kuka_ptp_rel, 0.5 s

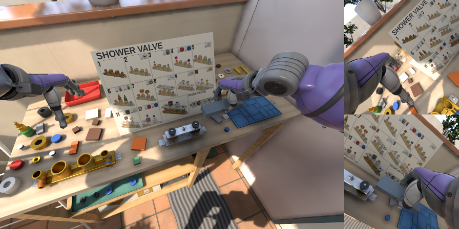R joints 90 60 -68 118 53 -63 39, 515 -178 110, 0 0 -100, 94 35 0, 36, tips 15 22 124, 23 73 125, 6 73 125, -10 42 56. L joints 79 83 -48 134 59 -71 53, 445 285 178, 0 0 -100, -100 0 0, 96, tips 15 12 123, 21 -106 124, 4 -106 125, -13 -107 122. Torso joints 394. Base. Head 0 52. Camera 174 0 487, 62 0 -78, 0 -100 0

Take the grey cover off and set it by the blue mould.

R: PTP_REL {A1 -0.45, A2 4.63, A3 2.64, A4 -17.71, A5 15.02, A6 9.09, A7 -23.94}
R: GRIP(21.0)
